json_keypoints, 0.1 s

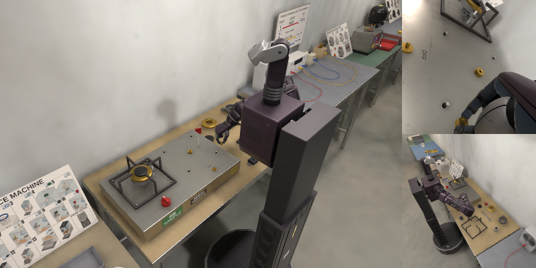R 332 -85 136, 0 0 -100, 56 83 -1, 3, tips 13 29 105, 13 50 105, 5 38 54, -8 35 48, -18 34 43. Base. Camera -375 757 1030, 56 -56 -61, -70 -71 0
{"arm": {"points": [332.7, -84.5, 256.2, 326.0, -94.4, 136.3, 338.5, -75.7, 136.2], "thumb": [12.6, 28.8, 104.5], "index": [13.1, 50.1, 105.2], "middle": [5.3, 37.8, 54.4], "ring": [-8.3, 35.1, 48.2], "little": [-18.4, 34.4, 43.4]}, "base": [0.0, 0.0, 0.000]}

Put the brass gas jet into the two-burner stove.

{"arm": {"points": [367.6, -39.3, 270.0, 360.4, -45.7, 150.0, 375.1, -32.1, 150.0], "thumb": [12.8, 36.6, 102.4], "index": [14.2, 42.5, 103.3], "middle": [5.3, 37.8, 54.2], "ring": [-8.4, 34.4, 49.0], "little": [-18.1, 34.5, 43.3]}, "base": [0.0, 0.1, 0.000]}
